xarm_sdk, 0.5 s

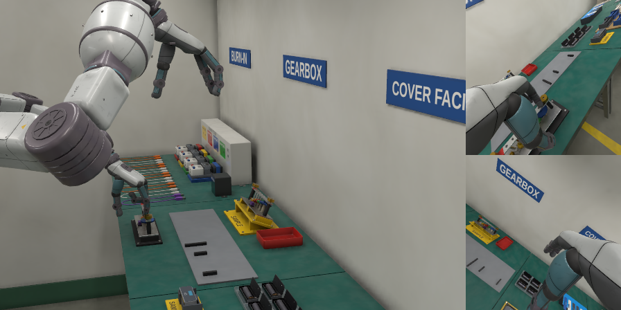R 629 -289 539, 0 0 -100, 100 0 0, 119, tips 21 -14 152, 30 130 154, 6 130 155. L 557 180 100, 1 -4 -100, -85 52 -3, 46, tips 21 -11 153, 21 -100 155, 9 -54 93. Base. Camera 266 -1655 691, 32 92 -22, 94 -34 -2
right.set_servo_cartesian([628.5, -289.0, 539.2, 179.9, -0.1, 90.0])
right.set_gripper_position(850)
right.move_thumb(21.3, -13.6, 151.9)
right.move_index(30.0, 129.6, 153.6)
right.move_middle(5.7, 130.3, 154.5)
left.set_servo_cartesian([557.3, 179.9, 99.6, -178.2, -1.6, -121.4])
left.set_gripper_position(331)
left.move_thumb(21.2, -10.6, 153.4)
left.move_index(20.6, -100.4, 154.6)
left.move_middle(8.6, -54.3, 92.6)
base.move(0.0, 0.0, 0.0)

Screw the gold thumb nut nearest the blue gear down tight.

right.set_servo_cartesian([630.2, -289.4, 538.2, 180.0, -0.1, 90.0])
left.set_servo_cartesian([569.8, 169.2, 99.5, -178.2, -1.7, -121.3])
left.set_gripper_position(391)
left.move_thumb(21.1, -10.6, 153.4)
left.move_index(19.9, -117.4, 153.7)
left.move_middle(8.6, -54.7, 92.5)
base.move(0.3, -0.1, -0.1)
